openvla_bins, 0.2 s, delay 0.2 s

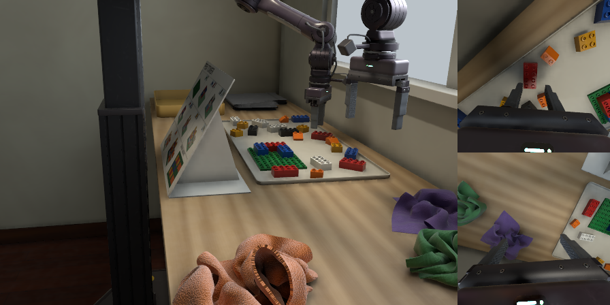R 297 -72 928, -1 96 29, -54 -25 80, 110. L 291 -96 1475, -1 96 29, -51 25 -82, 45. Base. Camera 394, 1 -96 -29

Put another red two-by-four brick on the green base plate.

128 128 128 128 128 128 255 128 128 128 128 127 128 105 128 128 128
